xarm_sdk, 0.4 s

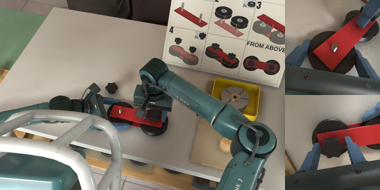R 490 -33 55, 0 1 -100, -6 100 1, 51. L 490 78 21, 48 -67 -57, -82 -58 -1, 88. Camera -56 -189 922, 57 20 -80, 28 -96 -3
right.set_servo_cartesian([490.3, -32.9, 54.8, 179.3, 0.3, -176.3])
right.set_gripper_position(397)
left.set_servo_cartesian([490.3, 77.9, 21.4, -179.2, -55.5, -55.5])
left.set_gripper_position(679)

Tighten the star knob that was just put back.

right.set_servo_cartesian([491.1, -32.6, 54.7, 179.8, 0.4, -151.3])
right.set_gripper_position(227)
left.set_servo_cartesian([490.3, 77.9, 20.4, -179.2, -55.3, -55.5])
left.set_gripper_position(611)
